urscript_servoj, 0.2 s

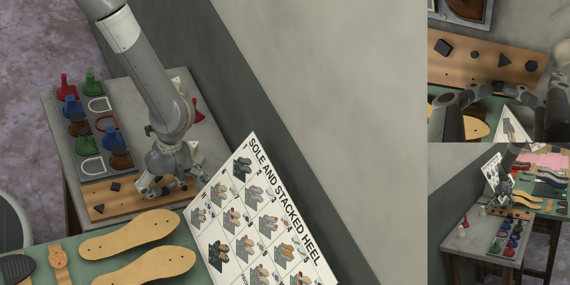R joints 14 79 -20 65 19 47 -74, 657 -282 30, 1 -1 -100, 95 33 0, 15, tips 0 -22 158, 30 112 168, 0 17 160, -30 115 165. Torso joints 962. Base. Camera 401 -1342 1437, 22 64 -74, 97 -20 12
servoj([0.2392, 1.3857, -0.3533, 1.1315, 0.3307, 0.8196, -1.2834])
rq_move(230)
set_thumb([0.000, -0.022, 0.158])
set_index([0.030, 0.112, 0.168])
set_middle([0.000, 0.017, 0.160])
set_ring([-0.030, 0.115, 0.165])
set_torso([0.962])
set_base([0.000, 0.000, 0.0000])

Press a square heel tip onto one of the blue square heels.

servoj([0.2238, 1.3170, -0.3514, 1.2108, 0.3268, 0.8098, -1.2865])
rq_move(254)
set_thumb([0.000, -0.016, 0.156])
set_index([0.030, 0.111, 0.169])
set_middle([0.000, 0.009, 0.157])
set_ring([-0.030, 0.107, 0.170])
